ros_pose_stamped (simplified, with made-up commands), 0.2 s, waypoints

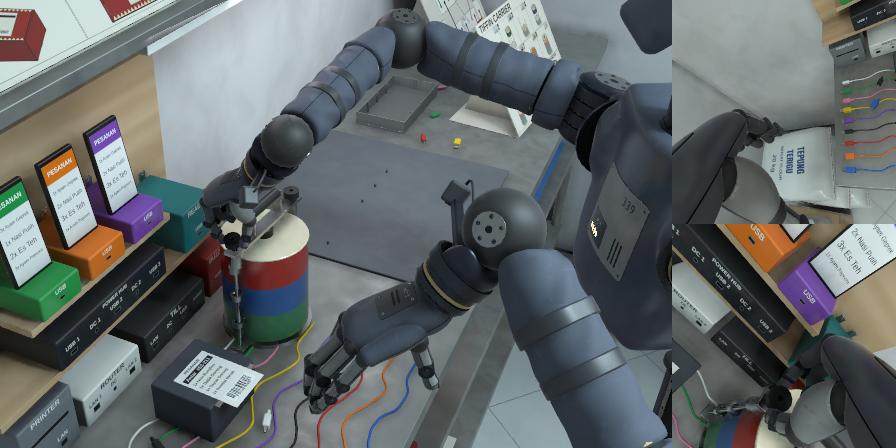R 635 -192 234, -7 -12 -99, 92 -40 -2, 12, tips 16 28 124, 16 64 126, 7 45 63, -10 42 56, -22 42 51. L 475 270 375, 0 0 -100, -100 0 0, 96, tips 15 12 123, 21 -106 124, 4 -106 125, -13 -107 122, -28 -104 102. Base. Camera 575 861 973, -8 -82 -56, -100 9 2
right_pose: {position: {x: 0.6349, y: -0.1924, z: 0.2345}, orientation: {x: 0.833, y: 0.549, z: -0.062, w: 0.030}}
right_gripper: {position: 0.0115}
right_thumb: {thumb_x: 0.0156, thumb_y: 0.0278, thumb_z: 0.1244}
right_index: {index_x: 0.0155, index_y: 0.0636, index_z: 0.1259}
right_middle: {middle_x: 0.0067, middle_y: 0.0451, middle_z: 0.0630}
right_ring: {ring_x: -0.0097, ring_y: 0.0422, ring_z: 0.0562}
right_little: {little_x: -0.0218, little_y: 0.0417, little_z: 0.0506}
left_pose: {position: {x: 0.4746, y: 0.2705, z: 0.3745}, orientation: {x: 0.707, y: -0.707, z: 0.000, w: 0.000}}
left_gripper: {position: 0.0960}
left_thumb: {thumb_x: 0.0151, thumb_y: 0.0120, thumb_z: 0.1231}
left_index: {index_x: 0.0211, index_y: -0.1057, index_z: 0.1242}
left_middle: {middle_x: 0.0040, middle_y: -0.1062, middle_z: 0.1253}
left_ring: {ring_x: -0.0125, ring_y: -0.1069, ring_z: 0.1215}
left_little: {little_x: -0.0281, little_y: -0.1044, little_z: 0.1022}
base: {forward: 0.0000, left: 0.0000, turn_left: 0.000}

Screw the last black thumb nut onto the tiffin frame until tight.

right_pose: {position: {x: 0.6343, y: -0.1932, z: 0.2400}, orientation: {x: 0.821, y: 0.567, z: -0.055, w: 0.021}}
right_gripper: {position: 0.0000}
right_thumb: {thumb_x: 0.0164, thumb_y: 0.0399, thumb_z: 0.1215}
right_index: {index_x: 0.0172, index_y: 0.0518, index_z: 0.1225}
right_ring: {ring_x: -0.0097, ring_y: 0.0408, ring_z: 0.0578}
right_little: {little_x: -0.0212, little_y: 0.0408, little_z: 0.0511}
left_pose: {position: {x: 0.4742, y: 0.2710, z: 0.3750}, orientation: {x: 0.707, y: -0.707, z: 0.000, w: 0.001}}
